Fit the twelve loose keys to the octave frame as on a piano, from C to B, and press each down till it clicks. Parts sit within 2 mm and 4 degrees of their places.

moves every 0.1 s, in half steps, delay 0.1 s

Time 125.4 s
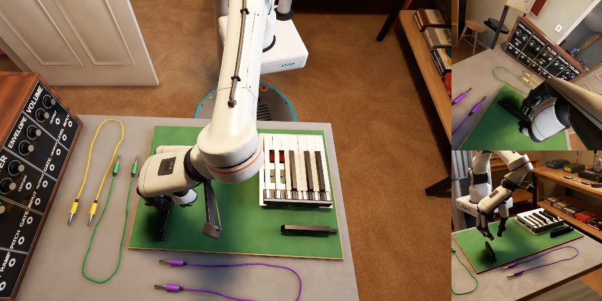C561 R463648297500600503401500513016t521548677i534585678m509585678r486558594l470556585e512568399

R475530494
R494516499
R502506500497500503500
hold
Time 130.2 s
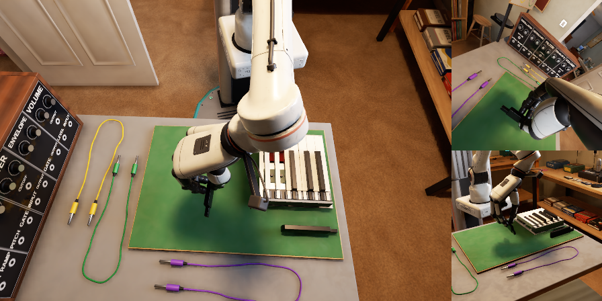C561 R488640307509600504401508510006t521553676i534580678m508579678r486560579l469560572e519557409

R596500536505494489500
R594498537503496486500
R592500537503496486500
R592506537505496489500
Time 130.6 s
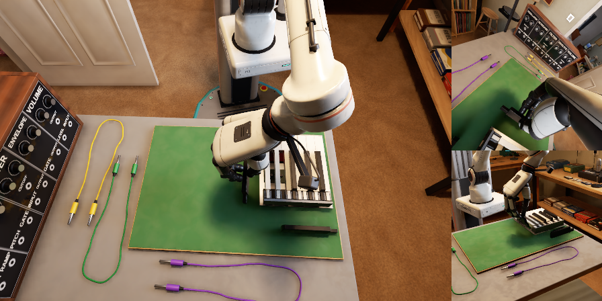C561 R509640315516598507401516506006t521553676i534580678m508579678r486560579l469560572e524552415

R575514528504496491500
R541522516
R515522506
hold
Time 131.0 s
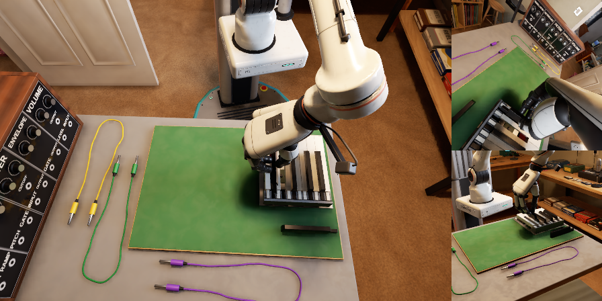C561 R525643321521597509402521504006t521553676i534580678m508579678r486560579l469560572e528550419

hold
R497498503500500498500
hold
hold
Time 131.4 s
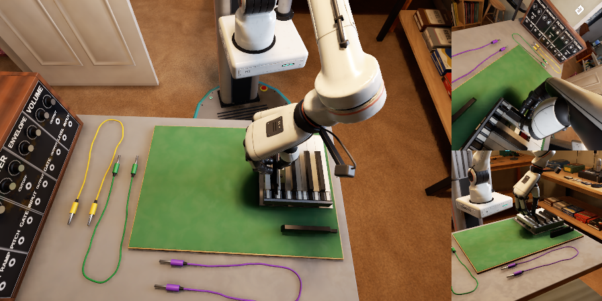C561 R525645321522597510403522504006t521553676i534580678m508579678r486560579l469560572e528550418

hold
hold
R498498501
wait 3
R496504501
R492508500
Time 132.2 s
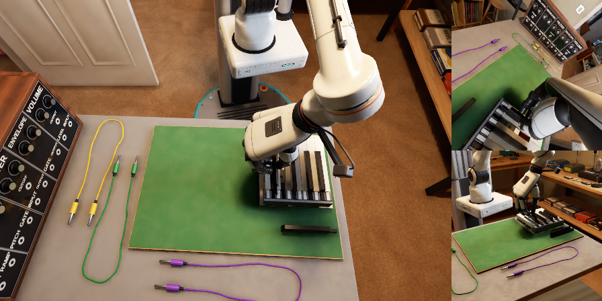C561 R525645321522597510403522504006t521553676i534580678m508579678r486560579l469560572e528550418

R489512502
R492510500
R499508498501498506500
R507504496501498515500
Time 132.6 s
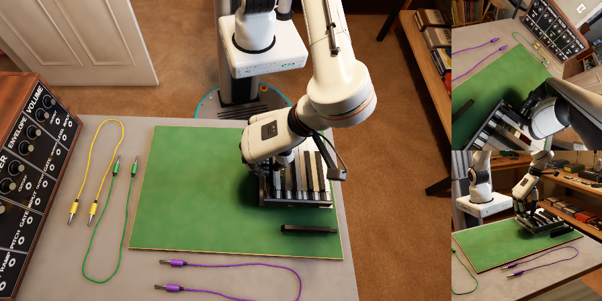C561 R523648320522597510402522504006t521553676i533580678m508580678r486560579l469560572e528551417

R512504495500498518500
R511504498499498520500
R512506503495498519500
R511508505491498519500
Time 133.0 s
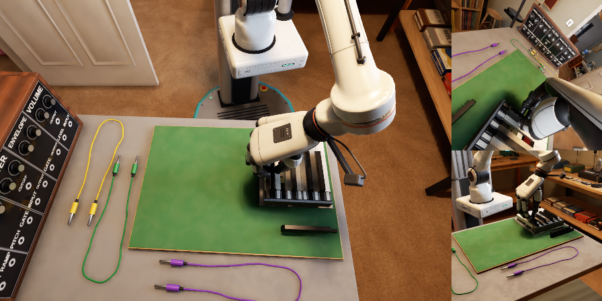C561 R525649319508599510400508502006t521552676i533580678m508579678r486560579l469560572e531553415

R508512508488498516500
R506514510487500513500
R502510507
hold
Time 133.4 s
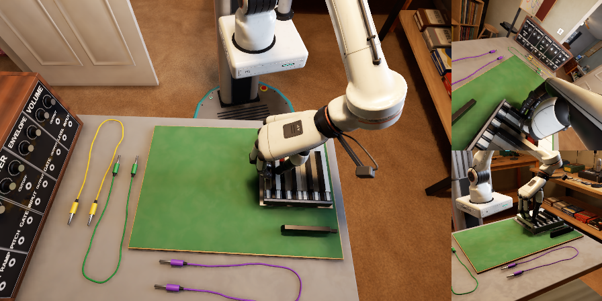C561 R526652320497600502400497502006t521553676i533580678m508579678r486560579l469560572e534552418

R500500502500500500500
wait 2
Rt500511497i499495498m500494497
Rt500504499i500498499m500498499
Rt500499500i500501500m500501500
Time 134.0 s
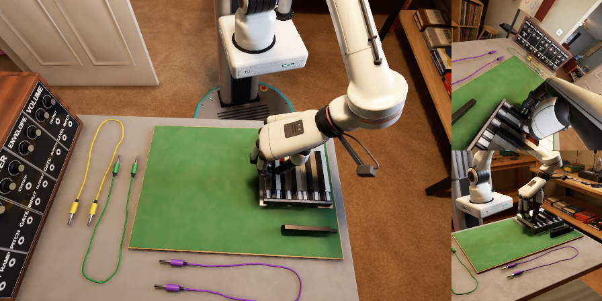C561 R526652320497600501400497501006t521553676i533580678m508579678r486560579l469560572e535552418

Rt500498500i500501500m500501500
Rt500498500i500502500m500501500
Rt500498500i500502500m500502500
Rt500497500i500503500m500503500
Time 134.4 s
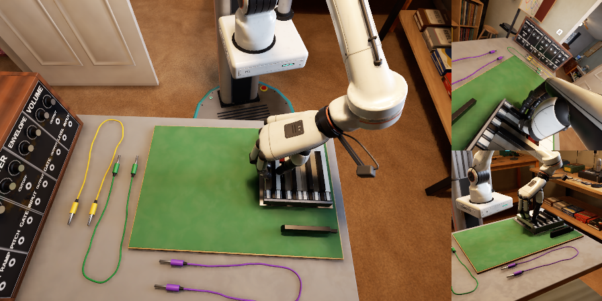C561 R526652321497600502400497502010t521550677i534582678m509581678r486560579l469560572e535552418

Rt500498500m500503500r500500501l500500501
Rr500496504l500499502
Rr500497509l501497507
R498496501r500498507l502495507
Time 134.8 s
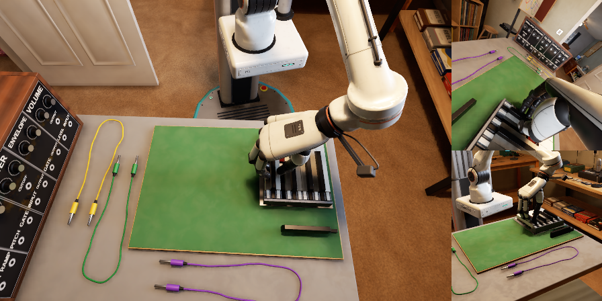C561 R526652321497600502400497501015t521548677i534585678m509584678r486559581l468559573e535552418

R498490501l501498507
R498484501r500500503l500500504
R502478500499502496500r500500503l500501504
R508476502500504490500r500500503
